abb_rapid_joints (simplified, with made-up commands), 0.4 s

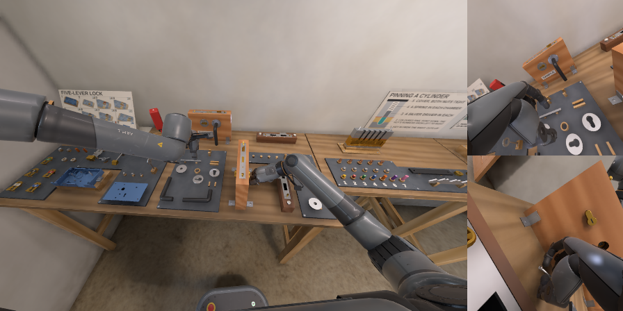R joints 17 40 -23 97 84 -62 -83, 556 -150 -5, 35 22 -91, -11 98 19, 6, tips 17 30 107, 25 63 109, 6 43 75, -13 40 67. L joints 110 59 -124 116 53 -48 106, 607 120 165, 0 0 -100, -99 -12 0, 25, tips 17 -18 123, 26 -75 125, 6 -44 74, -13 -40 67. Torso joints 704. Base. Camera 130 -6 612, 70 -5 -71, -7 -100 0
T_ROB_R: MoveAbsJ [16.6,39.6,-23.2,97.1,84.0,-61.9,-83.3], v10, fine, tool0;
T_ROB_R: g_MoveTo 6.4;
T_ROB_R: Set_thumb [17.2,30.2,107.1];
T_ROB_R: Set_index [25.4,62.6,109.1];
T_ROB_R: Set_middle [5.6,43.5,74.8];
T_ROB_R: Set_ring [-13.1,40.4,66.9];
T_ROB_L: MoveAbsJ [110.4,58.5,-124.3,116.2,53.4,-48.4,105.6], v10, fine, tool0;
T_ROB_L: g_MoveTo 25.2;
T_ROB_L: Set_thumb [16.5,-17.5,123.3];
T_ROB_L: Set_index [26.1,-74.8,124.9];
T_ROB_L: Set_middle [5.6,-43.6,74.5];
T_ROB_L: Set_ring [-13.1,-39.9,66.5];
Set_torso [704.4];
Set_base [0.0,0.0,0.0];

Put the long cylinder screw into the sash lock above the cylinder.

T_ROB_R: MoveAbsJ [16.6,39.4,-23.3,96.7,84.1,-61.8,-83.6], v10, fine, tool0;
T_ROB_R: g_MoveTo 0.0;
T_ROB_R: Set_thumb [17.8,35.2,107.3];
T_ROB_R: Set_index [25.1,54.8,109.2];
T_ROB_R: Set_middle [5.6,43.5,74.9];
T_ROB_R: Set_ring [-13.1,40.3,66.2];
T_ROB_L: MoveAbsJ [110.4,58.5,-124.3,116.1,53.5,-48.4,105.5], v10, fine, tool0;
T_ROB_L: g_MoveTo 25.6;
T_ROB_L: Set_thumb [16.6,-17.7,123.3];
T_ROB_L: Set_index [26.0,-74.7,124.9];
T_ROB_L: Set_middle [5.6,-43.6,74.6];
T_ROB_L: Set_ring [-13.2,-39.9,66.6];
